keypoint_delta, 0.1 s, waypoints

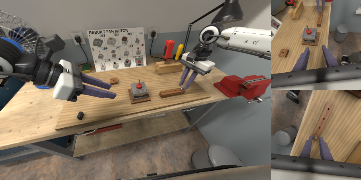R 276 353 376, 0 100 0, -48 0 88, 25. L -101 261 247, 62 71 35, 49 0 -87, 47. Base. Camera 1331, 0 72 69, 100 0 0

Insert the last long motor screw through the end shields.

R500500500488500522512499478 L500500500500500501499499501 B500500500
